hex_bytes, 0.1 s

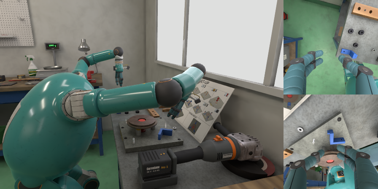R 145 320 815, -46 89 3, -25 -9 -96, 32, tips 0 -25 146, 12 24 147, -12 24 147. L -169 269 1319, 0 100 -1, 38 -1 -92, 39, tips 0 29 146, 12 -27 147, -12 -28 147. Base. Camera 455, 0 26 97, 100 1 0

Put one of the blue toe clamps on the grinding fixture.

82181E8988547FF7F2BEA800800800800800800800800800800800800800800800B04800800800800800800800800800800800800
